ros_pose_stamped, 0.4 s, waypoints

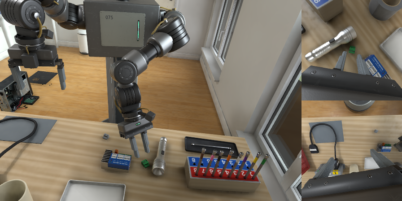R 581 -251 259, 0 0 -100, 0 100 0, 110. L 675 60 44, 44 24 -87, 47 -88 0, 32. Camera 1148 -14 589, -81 15 -56, 13 99 8
right_pose: {position: {x: 0.5813, y: -0.2511, z: 0.2589}, orientation: {x: 0.000, y: -1.000, z: 0.000, w: 0.000}}
right_gripper: {position: 0.1100}
left_pose: {position: {x: 0.6746, y: 0.0598, z: 0.0436}, orientation: {x: -0.937, y: -0.236, z: -0.252, w: 0.062}}
left_gripper: {position: 0.0320}

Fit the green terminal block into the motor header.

right_pose: {position: {x: 0.5814, y: -0.2509, z: 0.2589}, orientation: {x: 0.000, y: -1.000, z: 0.000, w: 0.000}}
left_pose: {position: {x: 0.6880, y: 0.0671, z: 0.0171}, orientation: {x: -0.938, y: -0.231, z: -0.252, w: 0.061}}
